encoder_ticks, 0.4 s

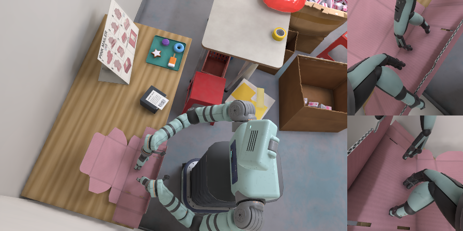R joints 42 17 -31 86 64 -86 15, 522 -37 817, -3 -6 -100, 62 78 -6, 60, tips 13 3 105, 17 75 105, 4 75 105. L joints 37 14 -22 100 63 -117 48, 486 80 853, -19 10 -98, -85 49 21, 81, tips 13 10 103, 18 -88 105, 3 -90 105. Torso joints 253. Base. Camera 473 256 2380, -7 -35 -93, -100 -2 8
2530,2246,1699,3022,2781,1068,2215,60,13,3,105,17,75,105,4,75,105,2471,2202,1792,3183,2765,717,2594,81,13,10,103,18,-88,105,3,-90,105,253,0,0,2048

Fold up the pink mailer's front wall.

2532,2245,1696,3010,2785,1062,2215,60,13,3,105,18,75,105,3,76,106,2567,2194,1746,3043,2916,568,2710,80,14,4,105,18,-89,105,3,-90,105,252,0,0,2048
